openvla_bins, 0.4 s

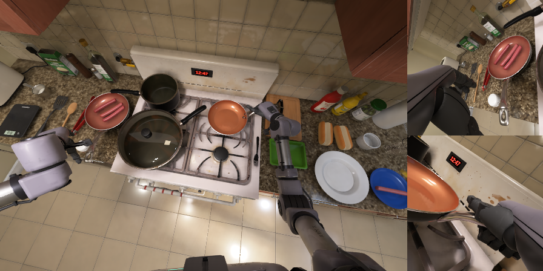R 290 -130 830, -15 -2 99, -37 -93 -8, 0, tips 65 95 79, 22 42 64, 5 47 62, -12 45 56, -28 44 68. L -478 44 544, -27 49 83, 56 78 -27, 96, tips 15 12 123, 26 -105 124, 5 -106 125, -16 -106 122, -40 -102 103. Base. Camera 817, 0 -36 -93

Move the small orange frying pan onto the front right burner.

122 196 101 129 136 148 0 128 128 128 128 128 128 128 128 128 128 128 128 128 128 127 128 128 128 128 128 128 255 128 128 128 128 128 128 128 128 128 128 128 128 128 128 128 128 128 128
